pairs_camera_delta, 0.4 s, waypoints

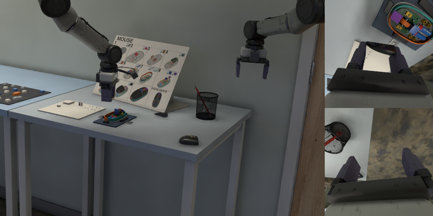R 348 -132 1825, -6 96 27, 100 8 -6, 94. L -215 -45 1845, -7 96 27, -11 26 -96, 53. Base. Camera 542, 6 -96 -27

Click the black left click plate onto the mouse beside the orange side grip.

R: position x=+0 y=+0 z=+0 | L: position x=+23 y=+21 z=-29 rotation rx=-1.0 ry=+16.1 rz=+4.7 grip=-10 | base forward=+0 left=+0 turn_left=+0.0
